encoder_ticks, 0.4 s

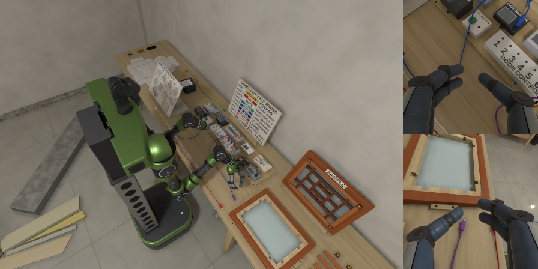R joints 4 2 132 -31 -97 135, 429 -407 154, -18 -74 -65, -95 -3 30, 22, tips 0 -20 145, 12 19 146, -12 19 146. L joints -32 6 133 -15 -94 147, 488 86 154, 35 41 -84, 70 -71 -6, 22, tips 0 20 146, 12 -19 147, -12 -19 147. Torso joints 558. Base. Camera -48 -770 1360, 33 52 -79, 85 -53 0
2091,2072,3555,1693,946,3588,22,0,-20,145,12,19,146,-12,19,146,1683,2119,3561,1874,978,3715,22,0,20,146,12,-19,147,-12,-19,147,558,0,0,2048

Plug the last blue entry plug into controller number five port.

2087,2076,3547,1690,947,3591,22,0,-20,145,12,18,147,-12,19,147,1691,2120,3556,1880,982,3712,22,0,20,146,12,-19,147,-12,-19,146,558,-21,-16,2048
